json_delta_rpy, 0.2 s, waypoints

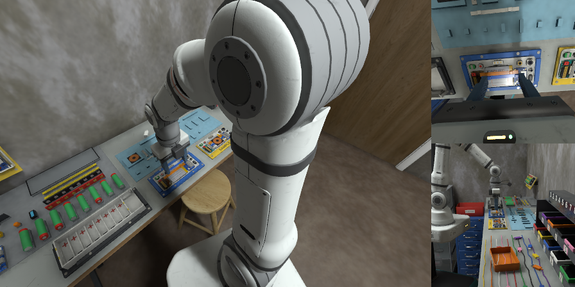R 401 103 46, 0 0 -100, 39 -92 0, 64. Camera -3 120 557, 63 -26 -73, -38 -92 0

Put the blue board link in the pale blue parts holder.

{"arm": {"position": {"x": 34.5, "y": -6.0, "z": 0.7}, "rotation": {"roll": -0.2, "pitch": -0.2, "yaw": -0.1}, "grip": 0.51}}
